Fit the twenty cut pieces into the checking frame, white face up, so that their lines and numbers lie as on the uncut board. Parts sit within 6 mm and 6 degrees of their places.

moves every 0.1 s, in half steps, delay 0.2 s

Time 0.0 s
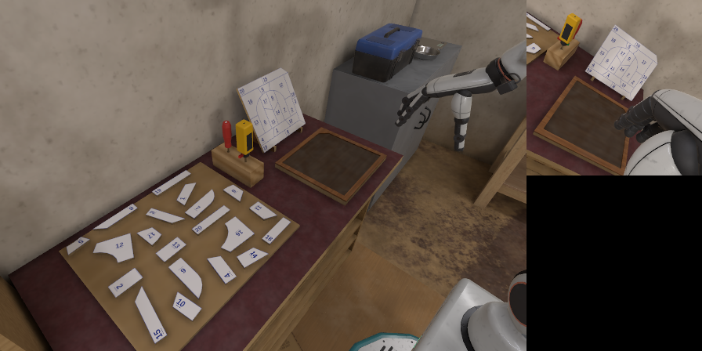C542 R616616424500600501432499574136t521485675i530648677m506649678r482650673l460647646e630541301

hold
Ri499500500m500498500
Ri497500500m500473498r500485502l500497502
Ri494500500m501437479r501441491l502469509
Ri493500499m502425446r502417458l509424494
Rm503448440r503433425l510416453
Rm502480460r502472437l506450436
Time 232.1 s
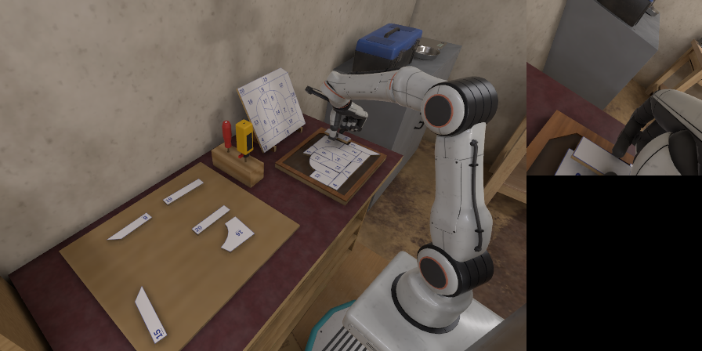C542 R578674501497600500568502574011t524543655i525587656m509564589r485560580l469560572e596574381

hold
R500500498
hold
hold
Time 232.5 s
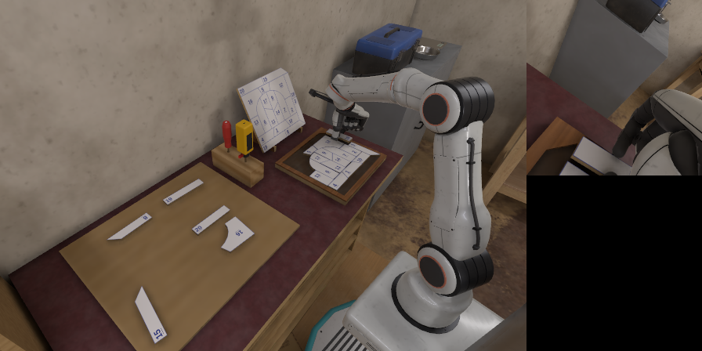C542 R580677505497600501564501577011t524543655i525587656m509564589r485560580l469560572e597575384

hold
R500498498
hold
R500498498
R500498498
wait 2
R502502498498502502500
R502506498496504506500
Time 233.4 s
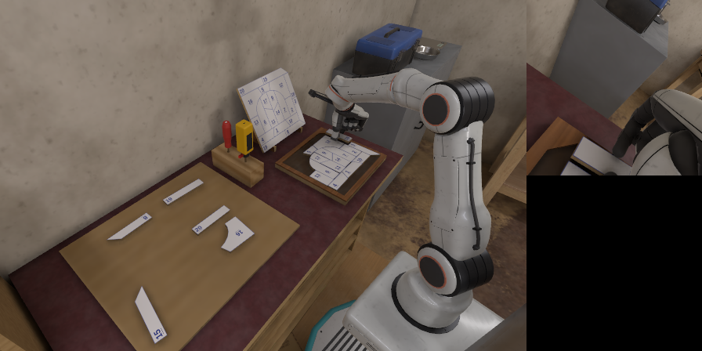C542 R580677505497600502564500577011t524543655i525587656m509564589r485560580l469560572e597575384

R500506498
R500504498
R500504498
R500506498
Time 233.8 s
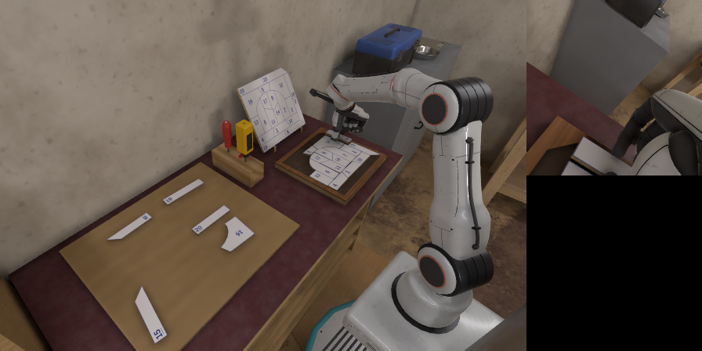C542 R580678505494600500566504575011t524543655i525587656m509564589r485560580l469560572e597576385

R500504494
R499500492
R498498494
R500500496
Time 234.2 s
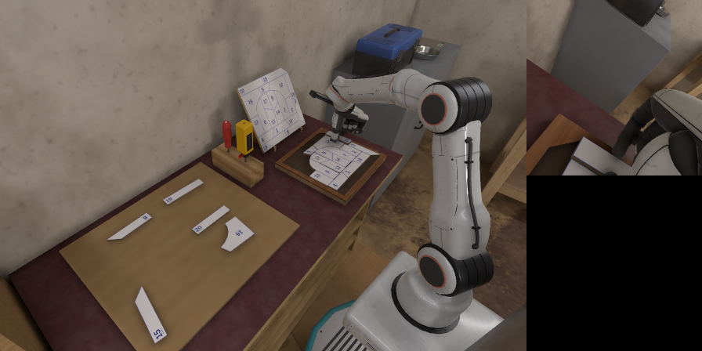C542 R580679505494600500566504575011t524543655i525587656m509564589r485560580l469560572e597576385

R500502498
R500502498
R502502500
Rt501511496i501492497r500501499
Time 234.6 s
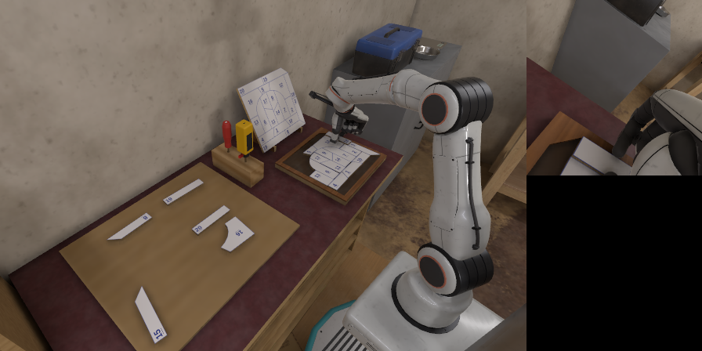C542 R580680504494600500566504575011t524543655i525587657m509564589r485560580l469560572e597576385

Rt500504499i500497499
Rt500499500i500501500r500499500
Rt500498500r500499500
Rt500497500i500502500
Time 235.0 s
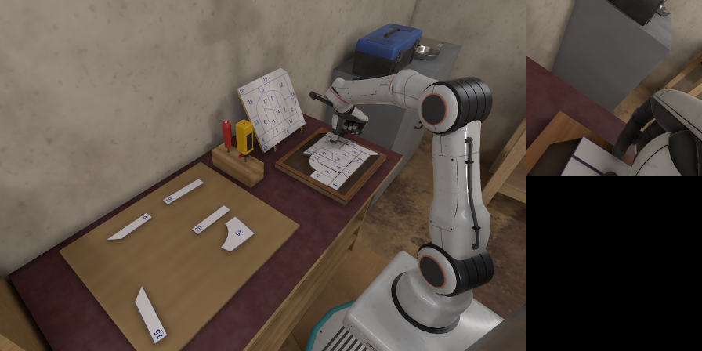C542 R580680504494600500566504575011t524543655i525587657m509564589r486561579l469560572e597576385

Rt500498500i500503500m500499504r500499502l500499502
Rt500500499m500499508r500499505l501497507
Rt500501500m500499508r500499505l501498505
Rm500500508r500499509l502497505
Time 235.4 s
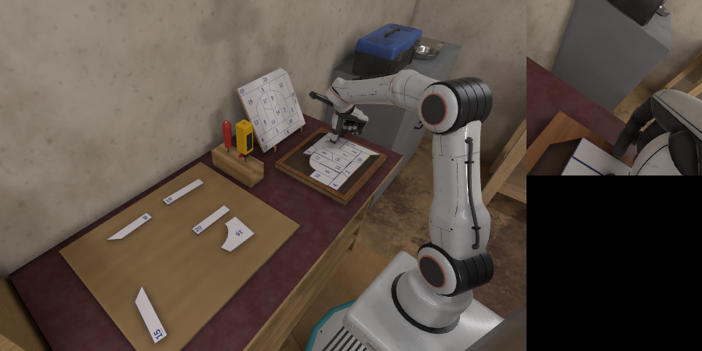C542 R580680504494600500566504575014t524541655i525590657m509564590r486559580l469559572e597576385

Rm500499507l501497504
Rm500499506r500499506l501498504
Rm500500503r500500503
Rm500500502r500500502l501501502
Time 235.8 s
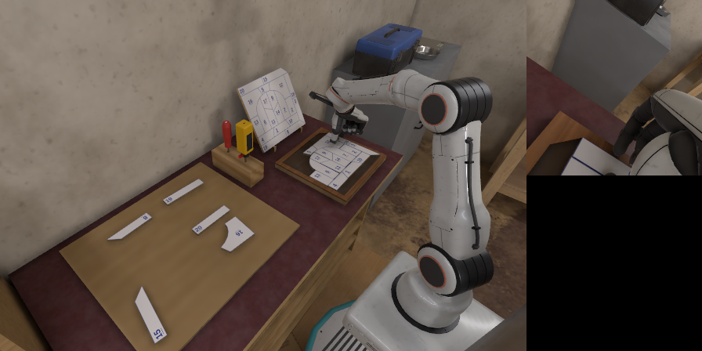C542 R580680504494600500565504575013t524542655i525591657m509563602r486557590l470555580e597576385

R500496498l500501502
R494482494r500500501
R485466487l500501501
R462458467
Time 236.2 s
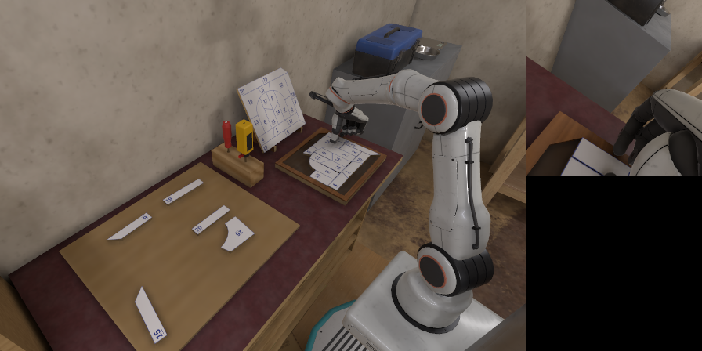C542 R580680504494600500566504575013t524542655i525591657m509562605r486557593l470555584e597576385

R440462446t500498500i499503500
R425470430
R423480424
R425486422498500500500t500499500
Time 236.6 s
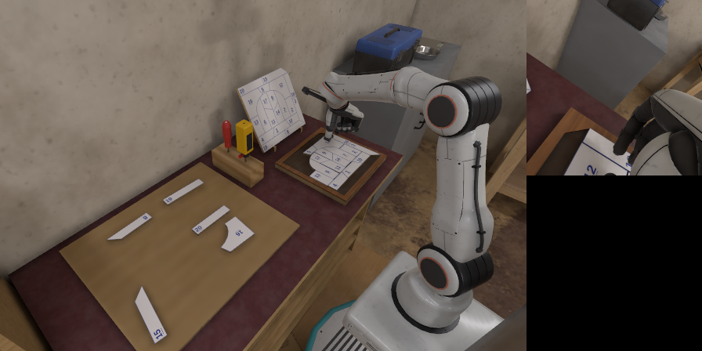C542 R570672496494600501565503576015t524541655i524593657m509562605r486557594l470556584e596573379

R428490421
R430492419
R432492417498500500500
R430492417
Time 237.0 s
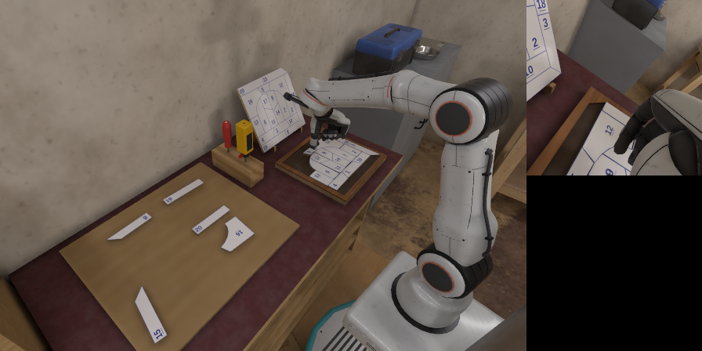C542 R554669479495600501566502575017t524539655i524594657m509562605r486557594l470556584e594570370

R430492417
R430494417
R430494419498498502500
R428496421498486500500
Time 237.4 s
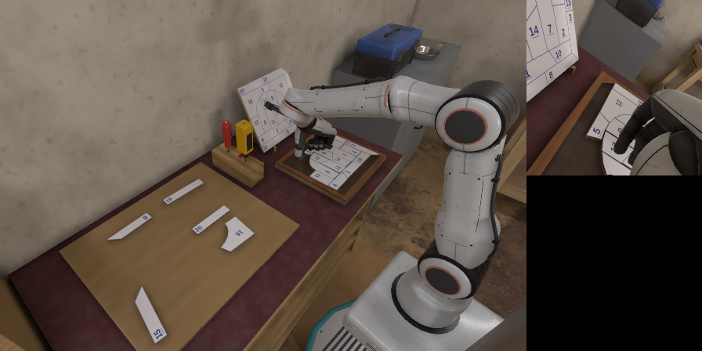C542 R539667461495600501566502575017t524539655i524594657m509562605r486557594l470556584e593569363

R426496420496474500500
R423496422496468500500
R421496426498464502500
R421498430498462502500
